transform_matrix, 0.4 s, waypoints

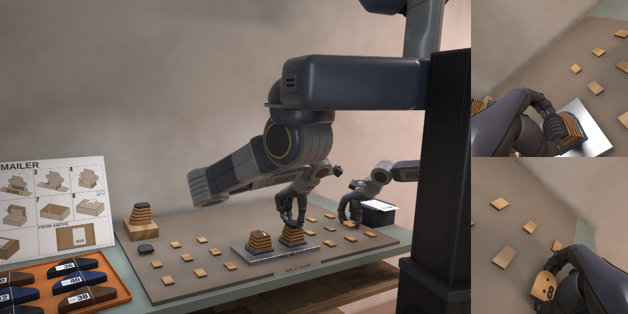R 584 -217 29, 2 1 -100, 97 24 2, 47, tips 15 12 125, 24 74 126, 6 74 126, -10 41 66, -22 39 59. L 459 53 96, 3 -1 -100, -97 -23 -2, 42, tips 15 -17 124, 24 -74 125, 6 -74 125, -10 -43 56, -22 -41 51. Base. Camera -573 488 497, 96 -23 -18, -23 -97 1
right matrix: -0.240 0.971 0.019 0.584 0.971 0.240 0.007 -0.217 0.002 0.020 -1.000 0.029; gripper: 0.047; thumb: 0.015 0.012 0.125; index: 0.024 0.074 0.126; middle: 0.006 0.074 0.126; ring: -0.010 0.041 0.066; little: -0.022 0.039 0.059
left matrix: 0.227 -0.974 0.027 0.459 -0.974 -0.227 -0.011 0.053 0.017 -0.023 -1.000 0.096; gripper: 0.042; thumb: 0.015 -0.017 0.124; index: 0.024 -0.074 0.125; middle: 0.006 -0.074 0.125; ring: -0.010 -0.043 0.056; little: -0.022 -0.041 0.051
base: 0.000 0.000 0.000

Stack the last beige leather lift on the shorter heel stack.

right matrix: -0.240 0.971 0.018 0.584 0.971 0.240 0.006 -0.217 0.001 0.019 -1.000 0.029; gripper: 0.029; thumb: 0.017 0.038 0.120; index: 0.023 0.062 0.123; middle: 0.006 0.062 0.122; ring: -0.010 0.040 0.061; little: -0.020 0.039 0.055
left matrix: 0.227 -0.973 0.028 0.460 -0.974 -0.228 -0.011 0.053 0.017 -0.024 -1.000 0.093; gripper: 0.027; thumb: 0.017 -0.039 0.119; index: 0.023 -0.063 0.123; middle: 0.006 -0.063 0.122; little: -0.021 -0.041 0.051
